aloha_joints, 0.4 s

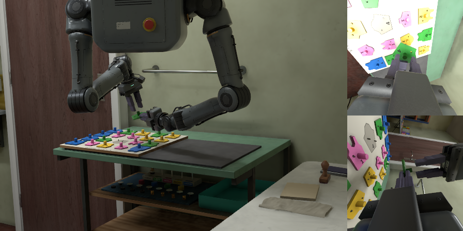R joints -5 19 -58 93 8 15 -101, 345 112 141, 62 79 0, -25 19 95, 5. L joints -18 -1 -14 131 16 -98 48, 356 147 184, 25 -19 -95, 75 -59 31, 30. Torso joints 536. Base. Camera -1808 -546 503, 96 23 -16, 23 -97 -3
[-0.308, -0.022, -0.245, 2.287, 0.280, -1.711, 0.844, 0.32, -0.094, 0.333, -1.011, 1.622, 0.143, 0.270, -1.755, 0.05, 0.536, 0.000, 0.000, 0.000]

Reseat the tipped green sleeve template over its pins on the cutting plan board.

[-0.305, -0.031, -0.239, 2.266, 0.281, -1.695, 0.834, 0.32, -0.094, 0.333, -1.011, 1.623, 0.143, 0.268, -1.755, 0.00, 0.536, 0.000, 0.000, 0.000]
